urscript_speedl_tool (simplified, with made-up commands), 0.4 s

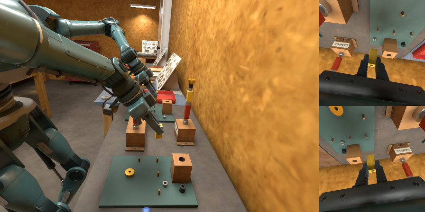R 14 259 423, 60 79 12, -19 0 98, 19. L -4 259 736, 60 79 -6, 9 0 100, 19. Base. Camera 1203, 3 40 92, 100 -7 0

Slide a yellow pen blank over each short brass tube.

right: speedl(in_tool([-0.079, 0.087, -0.177, -0.26, 0.01, -0.34]), a=5)
right: rq_move(226)
left: speedl(in_tool([-0.079, -0.088, -0.179, 0.26, -0.01, 0.34]), a=5)
left: rq_move(226)
set_base([0.000, 0.000, 0.000])
